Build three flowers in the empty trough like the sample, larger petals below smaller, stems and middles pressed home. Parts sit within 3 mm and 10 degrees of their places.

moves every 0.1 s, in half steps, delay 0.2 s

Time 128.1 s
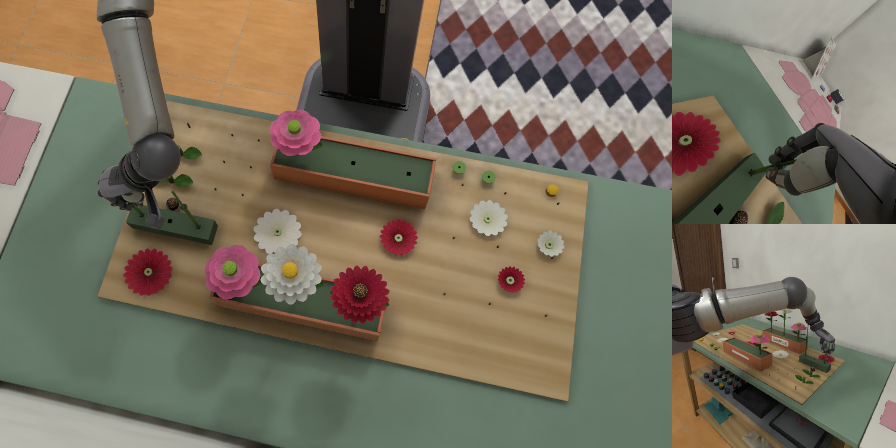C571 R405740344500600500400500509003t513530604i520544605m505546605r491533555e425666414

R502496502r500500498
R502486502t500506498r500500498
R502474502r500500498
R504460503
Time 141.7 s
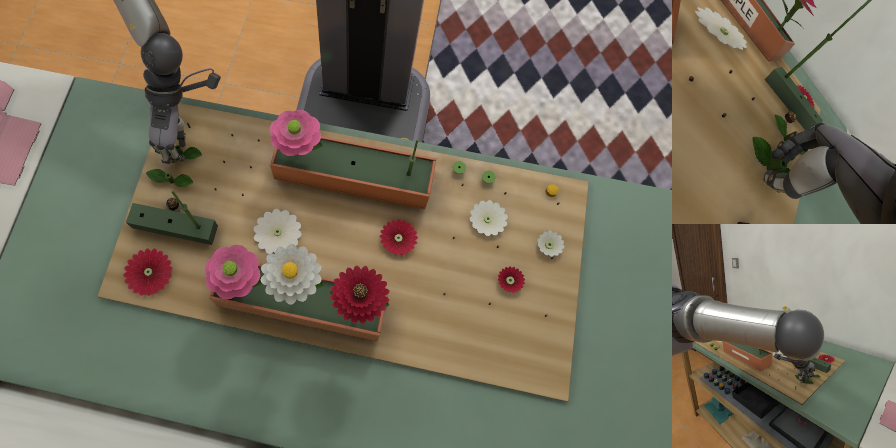C571 R418761380500600500478500402014t513525604i520552605m505552605r491534555e399676462

Rt500504500i500494500m500495500
Rt500504500i500494499m500494499
Rt500503499i499498499m500498499
Rt501507497i499497498m500497497r500500497
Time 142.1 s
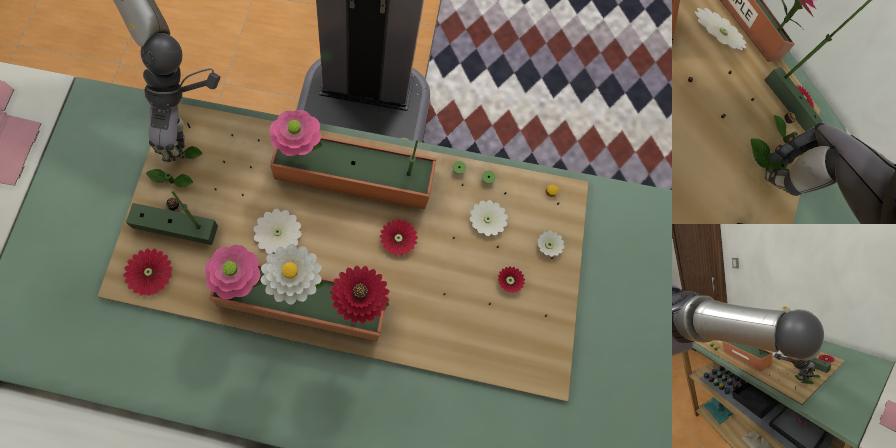C571 R418760380500600500478500402007t513528605i520547606m505548606r491534555e399675462

R503502505
Rt501508498i499495499m500495498
R502498502t500507499i499495499m500494498r500500498
R502490502t500506499r500500498
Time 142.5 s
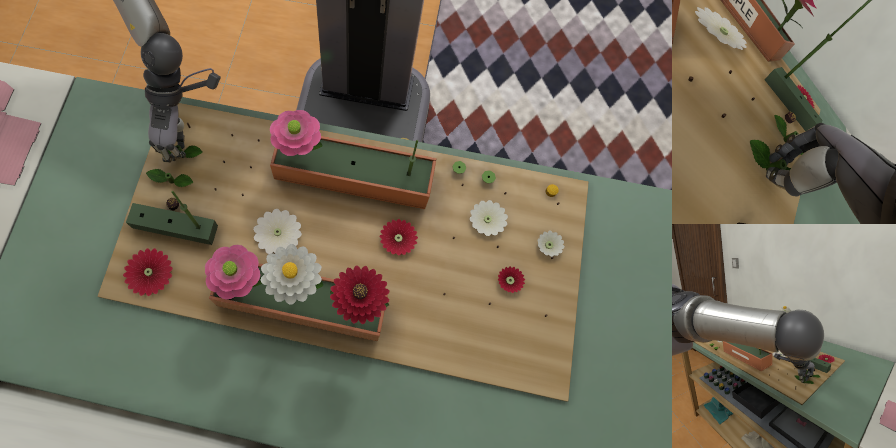C571 R418761380500600500478500402005t513529604i520546605m505548605r491534553e399676462

R504478503r500500498
R504462503
R506450503t501507498r500501498
R508438501
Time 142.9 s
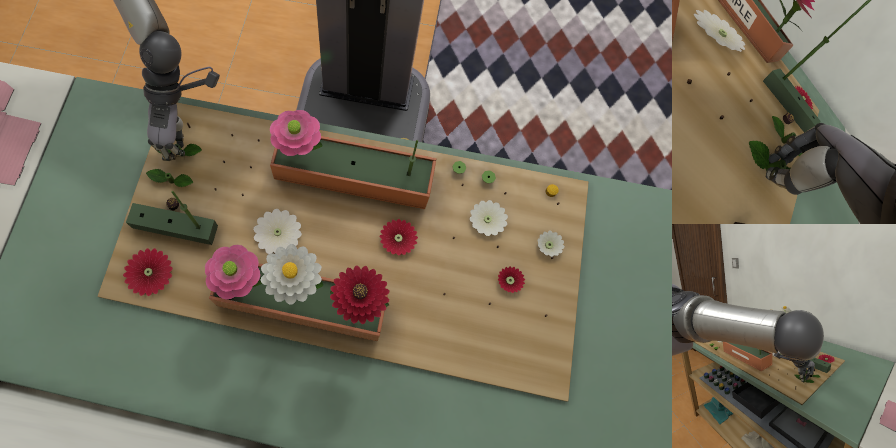C571 R417758380500600500478500403005t513529604i520545606m506548606r491534551e399675463

R514426501
R521414498
R531404496
R546396492
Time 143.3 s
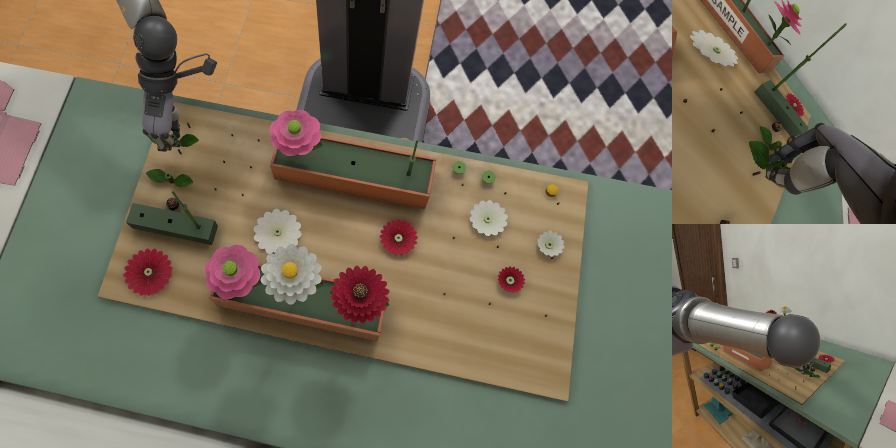C571 R419748380500600500478500403004t513529604i520545606m506547606r491535549e399676469

R563394492
R580396487
R595404483
R609416482e514426427
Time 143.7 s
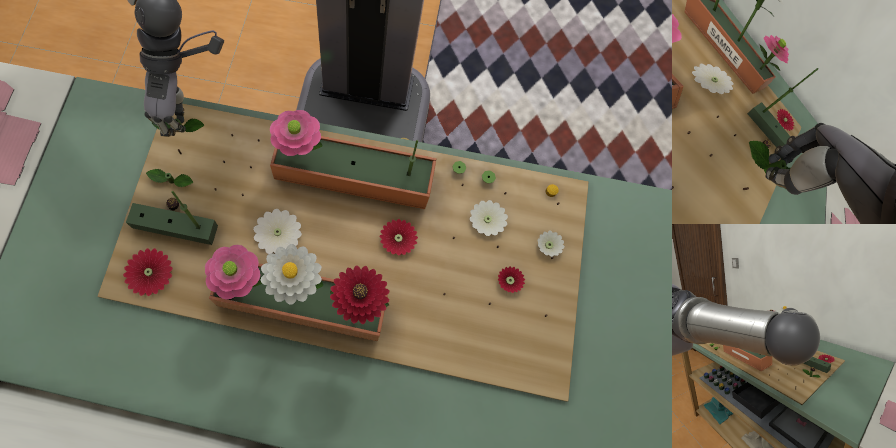C571 R426730379500600500478500403004t513529604i520545606m506547606r491535549e399674470

R618428480e522422417
R626440479
R630450478
R635460477
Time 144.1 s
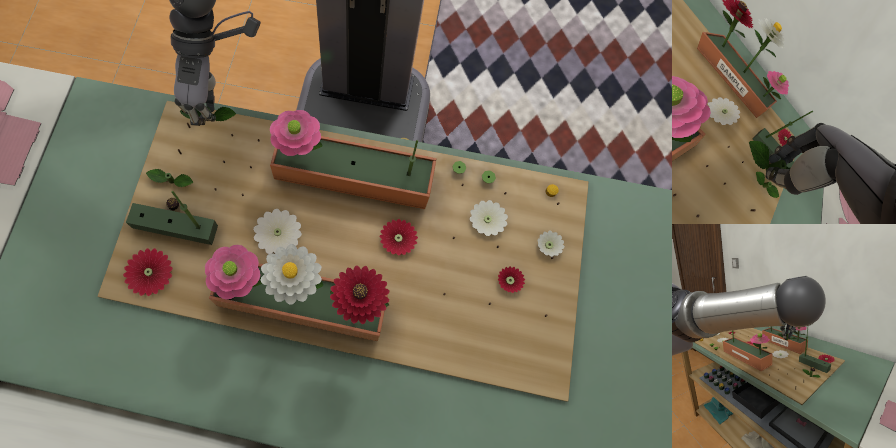C571 R444716375500600500478500403004t513529604i520545606m506547606r491535549e401661458

R635466477
R637474477e579444403
R637478477e587456407
R639480477500498502500e594466410
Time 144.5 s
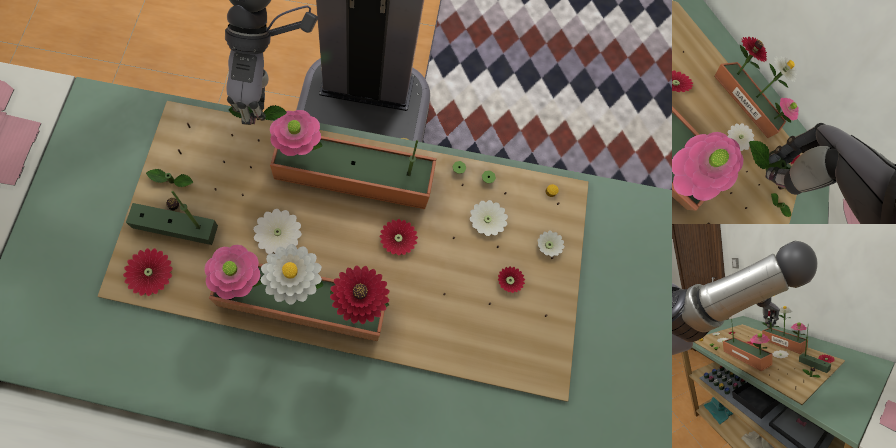C571 R467709371500600500478500403004t513529604i520545606m506547606r491535549e412646440

R639480475e599472419
R639482477e604480426
R639482477e606486437
R639482477e607492443
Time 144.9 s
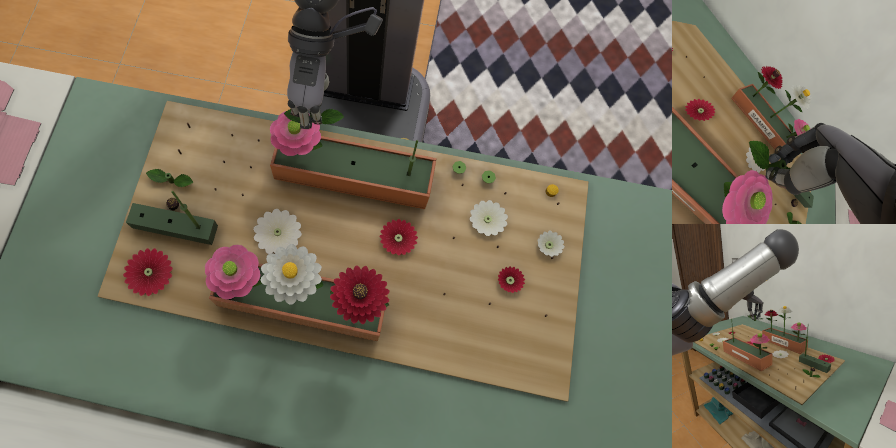C571 R490705367499600500478500402004t513529604i520545606m506547606r491535549e429638424

R635482477e605498453
R620484480e593504463
R605488483e579508472
R583500489e561512479
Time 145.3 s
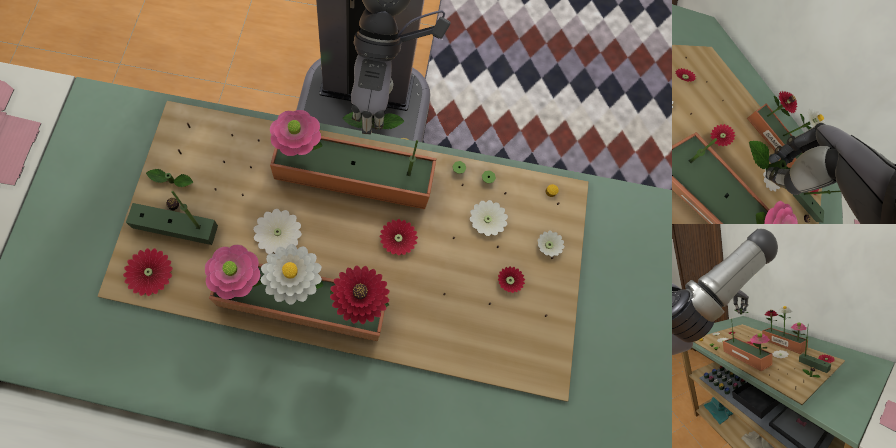C571 R513702363499600500478500402004t513529604i520545606m506547606r491535549e450636414

R566508494e548514483
R539514497
R516512499
R502510498
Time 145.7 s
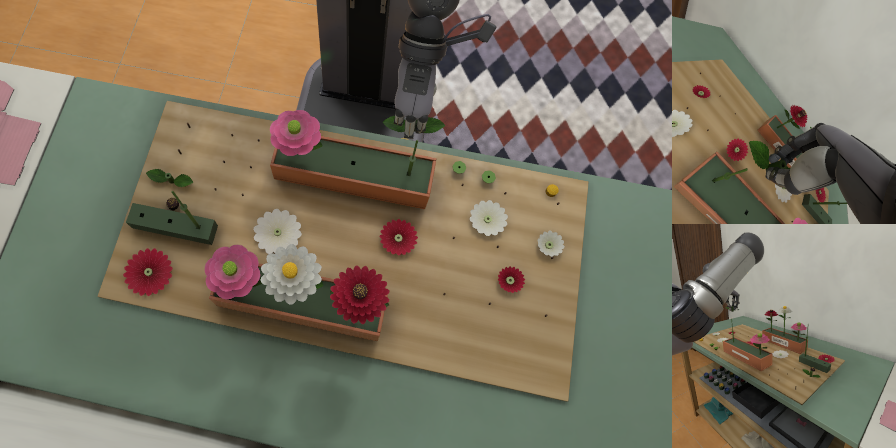C571 R527702361499600500478500402004t513529604i520545606m506547606r491535549e464637409

R500508500
Ri499498499r500501499
hold
R502502500
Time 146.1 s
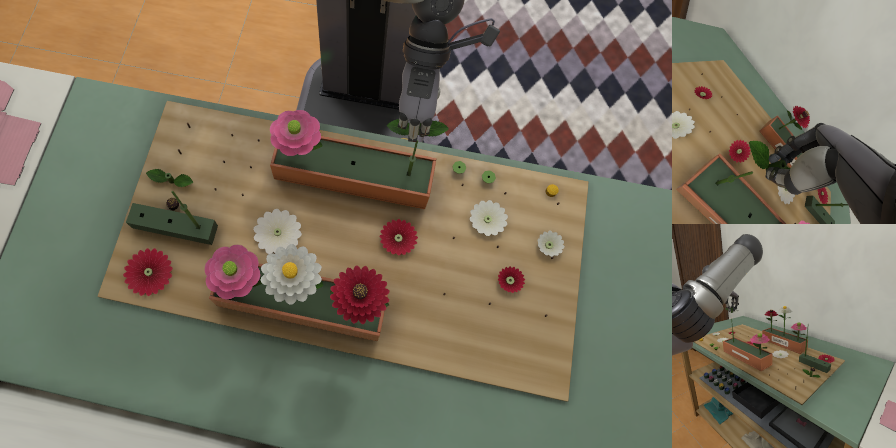C571 R527704361499600500478500402004t513529604i520545606m506547606r491535549e465638409

hold
hold
hold
hold
hold
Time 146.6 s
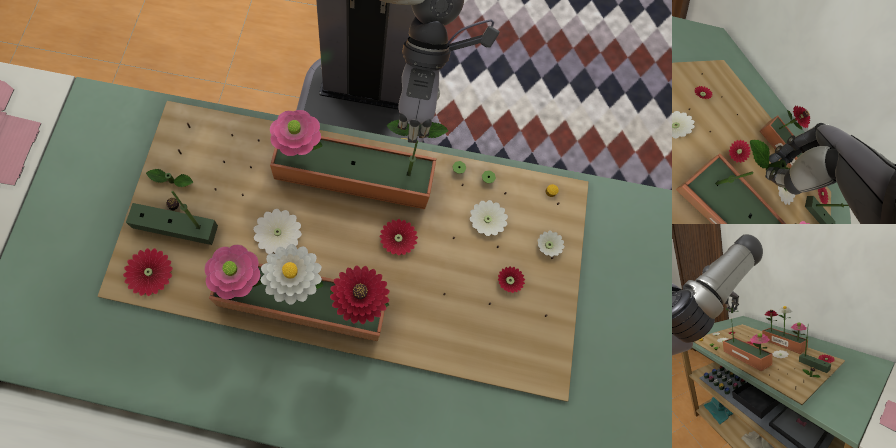C571 R527704360499600500478500402005t513529604i520545606m506547606r491536548e465638409

hold
R507512503500508500500
R511524506500516500500
R513534507500518500500
R509534504500516500500
R504528503
R502524502
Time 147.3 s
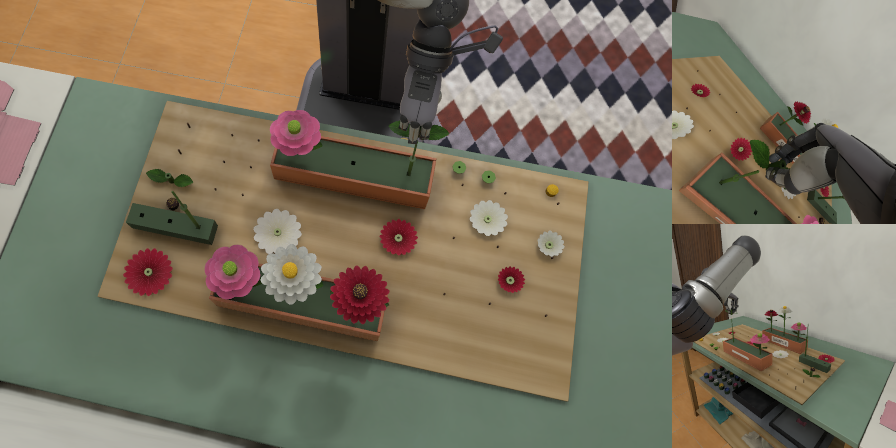C571 R528707361499600500472500404005t513529604i520545606m506547606r491536548e468639408

R502520502
R504518501
R504514501
R504512501
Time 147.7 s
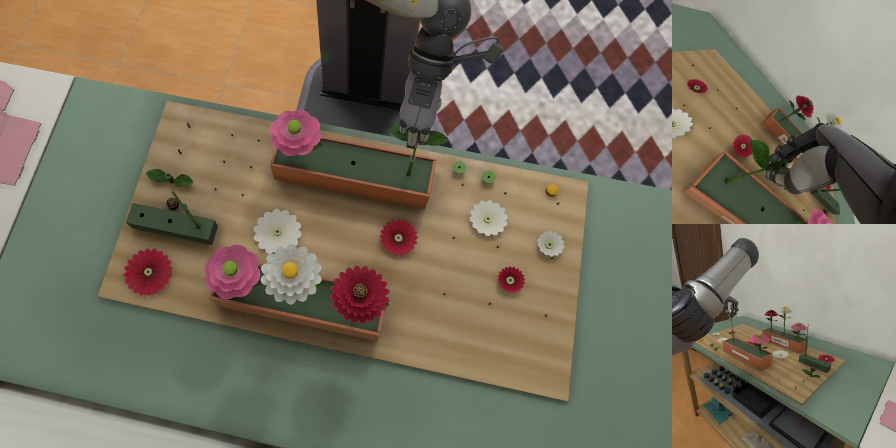C571 R529711361500600500468500405005t513529604i520545606m506547606r491536548e470640407

hold
hold
hold
hold
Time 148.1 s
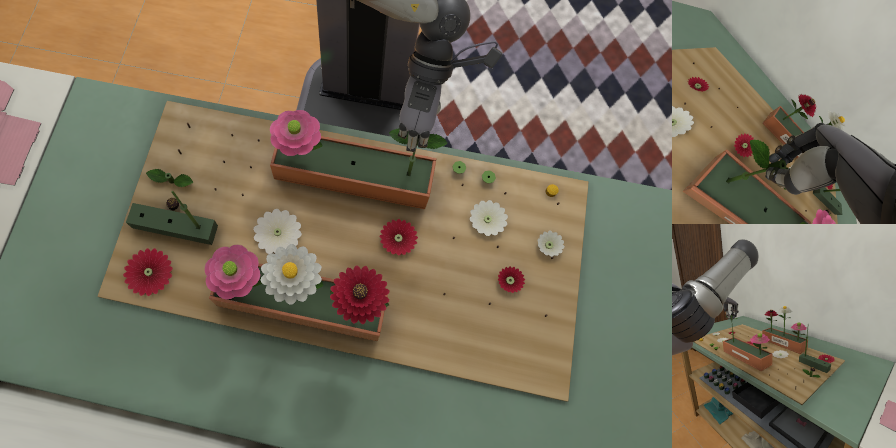C571 R529714361500600500468500405005t513529604i520545606m506547606r491536548e471641406

R502514502e489512492
R502530502e490518490
R502548502500498500500e494524487
R502558500500496500500e499528485
R504562501e499528485
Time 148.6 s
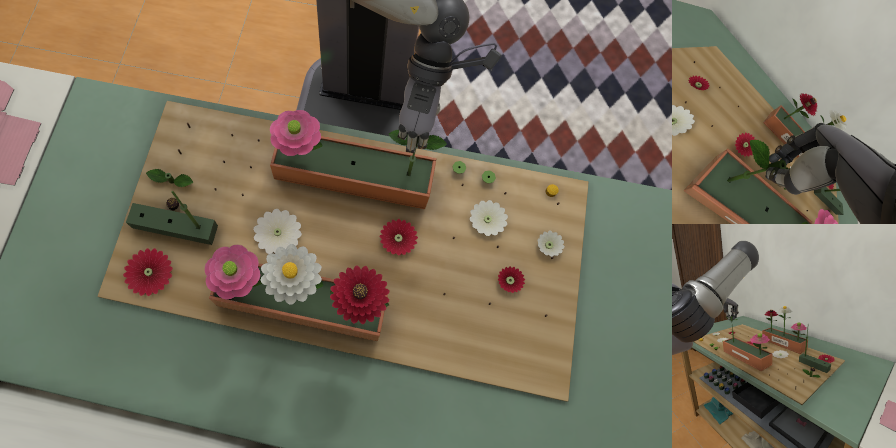C571 R529716361500600500468500405005t513529604i520545606m506547606r491536548e471642406

R504558503e501528486
R502542502
R502524502
hold
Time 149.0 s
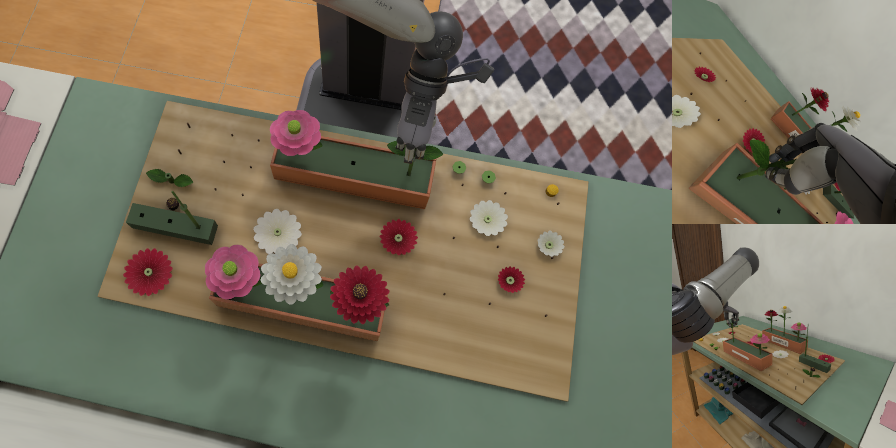C571 R529726361500600500470500405005t513529604i520545606m506547606r491536548e472647403

R504504501
hold
hold
hold
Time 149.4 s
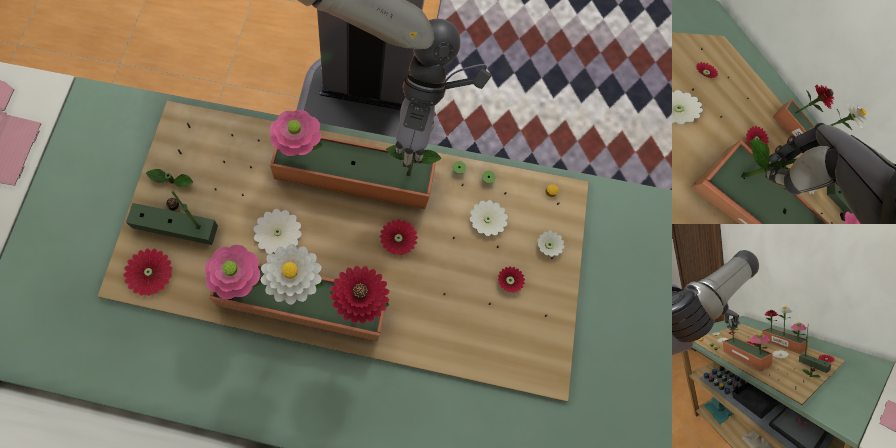C571 R529729361500600500470500405005t513529604i520545606m506547606r491536548e473648403

Rt500506498m499496498
Rt500502500i500499500m500498500
Rt500499500i500501500m500501500
Rt500498500i500502500m500502500
Rt500497500i500504500m500504500
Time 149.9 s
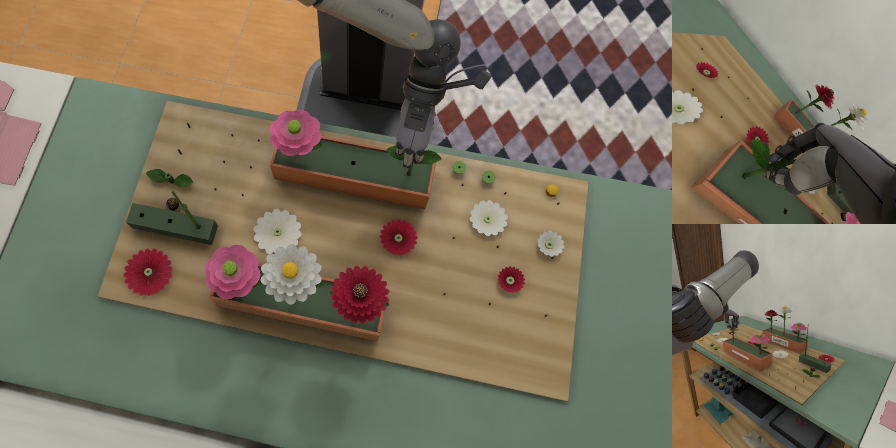C571 R529729361500600500470500405006t513528605i520546606m506548606r491536548e473649403

Rt500496500i500505500m500504500
Rt500492500i500512500m500510500r500499503
Rt500494500i500510500r500498505
Rr500498506
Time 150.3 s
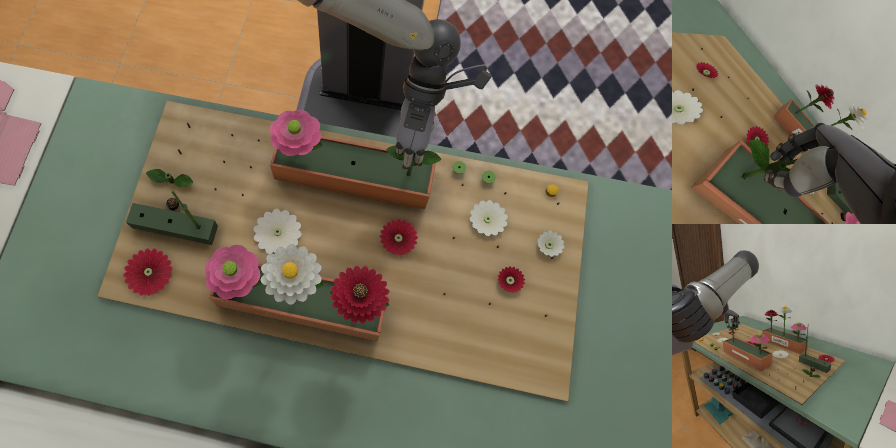C571 R529729361500600500470500405014t513524605i520550606m506552606r491536548e473649403

Rt500499500m500501500
hold
Rr500500501
Rr500500501
hold
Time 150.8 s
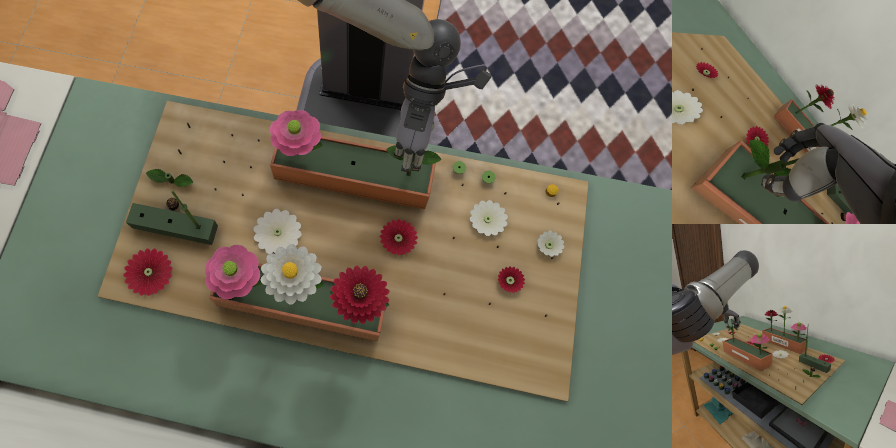C571 R529729361500600500470500405027t513520605i520559606m506559606r491534554e473649403

hold
R502482502t500494500i500506500m500507500
R502460502
R502438502
R504424503e475470516
R504414501500498500500e470466519
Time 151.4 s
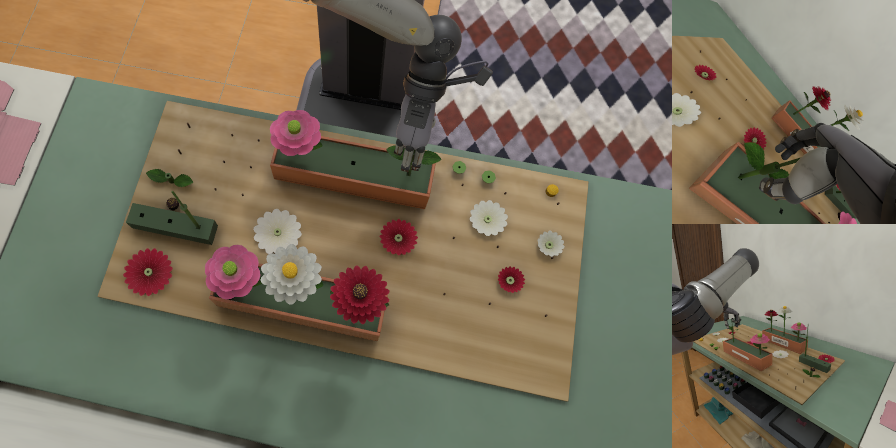C571 R529726361500600500470500405035t513516605i520564606m506564606r491534555e473647403

R504404501500494500500e468466520
R508392501500484500500e463462525
R515390505500474500500e463464525
R536428513500464500500e479482512
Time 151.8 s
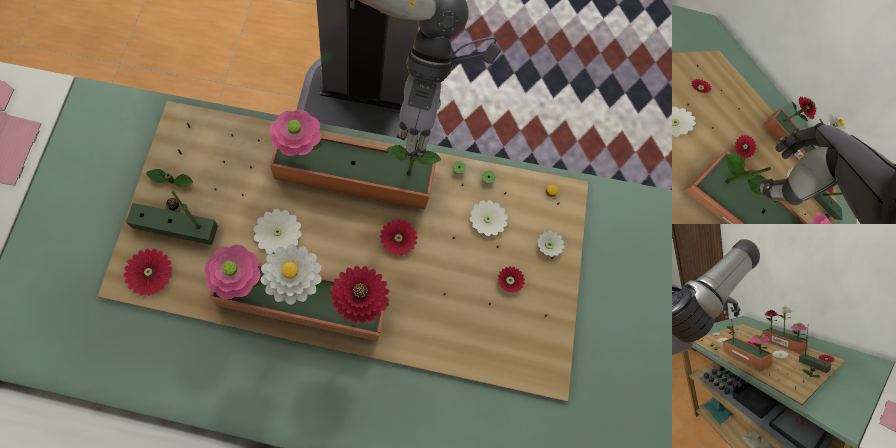C571 R529710361500600500472500404039t513514605i520565606m506566606r491534555e469641406

R557482519500460500500e498502498
R566542519500456500500e509524483
R560580515498456500500e511538476
R550600516500456500500e506548471
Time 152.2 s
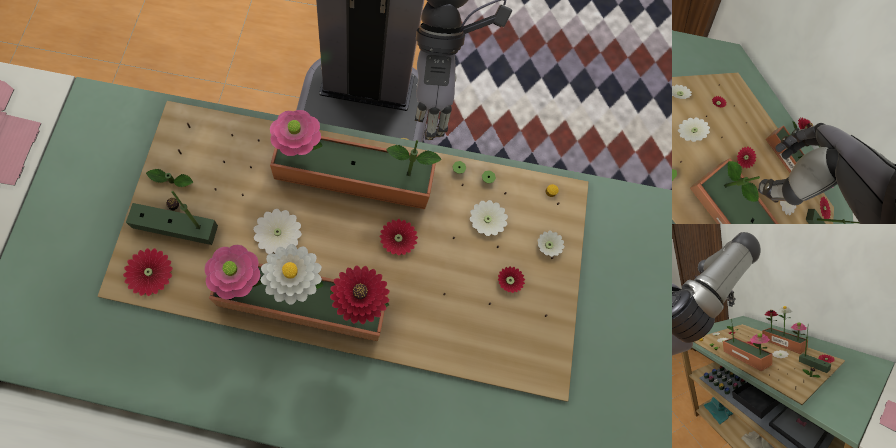C571 R535699363500600500492500400039t513514605i520565606m506566606r491534555e467637409

R544606514500456500500e504552470
R544608516500454500500e506556471
R546612515500454500500e511562472
R546616515500456500500e515568472
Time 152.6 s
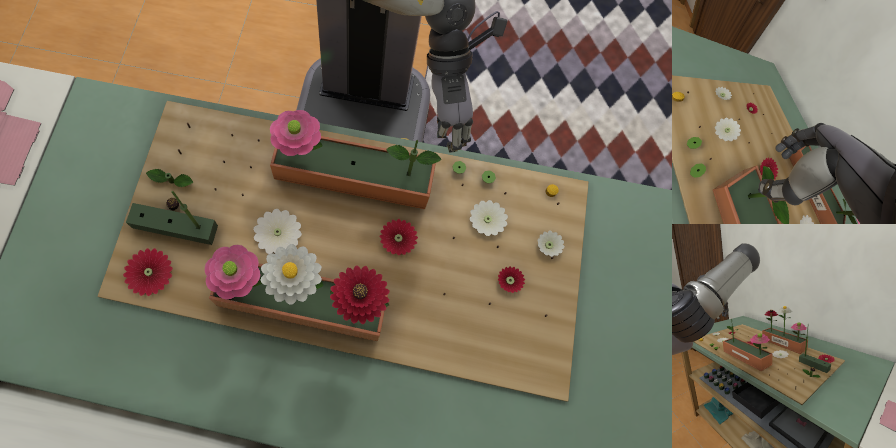C571 R543716365500600500518500402039t513514605i520565606m506566606r491534555e470644405

R546618515500460500500
R542612514500466498500
R536598513498472498500
R525576509498480500500
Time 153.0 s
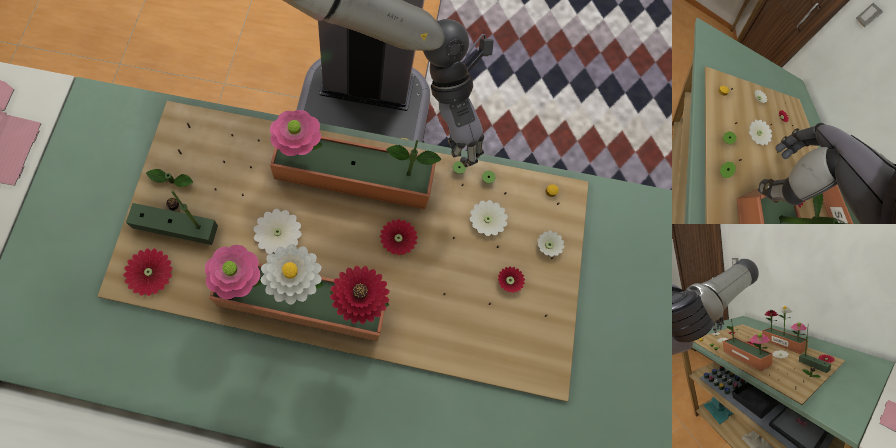C571 R551736368499600500543500410039t513514605i520565606m506566606r491534555e475655400

R515554507500488500500
R507532503
R504516501
hold
